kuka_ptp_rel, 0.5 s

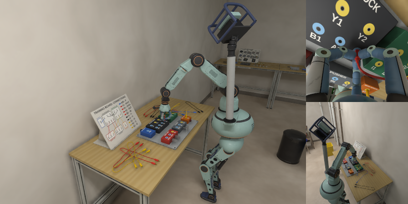R joints -35 38 99 -6 37 124, 410 297 878, 0 0 -100, 9 -100 0, 7, tips 0 -11 130, 11 5 131, -10 5 130. Torso joints 290. Base. Camera -272 1586 1661, 48 -78 -39, -85 -53 0

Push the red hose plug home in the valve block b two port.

PTP_REL {A1 -0.10, A2 -0.82, A3 0.14, A4 0.11, A5 0.67, A6 -0.03}
GRIP(0.0)
SET_thumb({thumb_x 0.0, thumb_y -2.1, thumb_z 1.5})
SET_index({index_x 1.9, index_y 1.7, index_z 2.8})
SET_middle({middle_x -1.8, middle_y 0.8, middle_z 2.6})
